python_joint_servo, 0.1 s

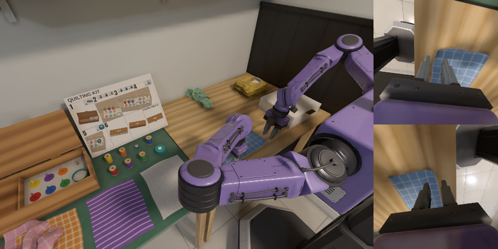R joints 112 26 63 126 -65 -70 24, 338 -20 73, 1 10 -99, -100 0 -2, 28. L joints 112 73 54 141 -71 -89 3, 333 226 57, 0 -2 -100, 100 0 0, 28. Torso joints 690. Base. Camera 11 646 717, 63 -39 -67, -54 -84 -2
right.servo_j([1.961, 0.451, 1.106, 2.201, -1.127, -1.221, 0.411])
right.gripper.move(0.028)
left.servo_j([1.962, 1.267, 0.945, 2.453, -1.232, -1.554, 0.051])
left.gripper.move(0.028)
torso.move(0.690)
base.move(0.000, 0.000, 0.000)

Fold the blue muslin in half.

right.servo_j([1.959, 0.372, 1.080, 2.155, -1.101, -1.258, 0.439])
left.servo_j([1.937, 1.247, 0.929, 2.442, -1.274, -1.537, 0.059])
